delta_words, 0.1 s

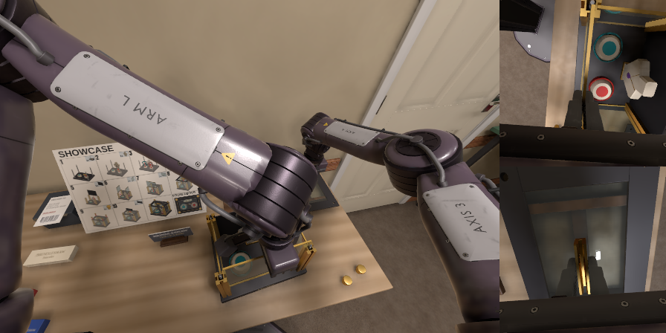R 229 600 493, 0 100 0, 98 0 20, 14. L 42 433 142, 0 100 -1, -29 1 96, 2. Base. Head 3 46. Camera 641, 0 72 70, 100 0 0

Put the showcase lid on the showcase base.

R right 0 tipaway 0 close 7 L down 35 tipaway 0 close 2 B500500500 E501500
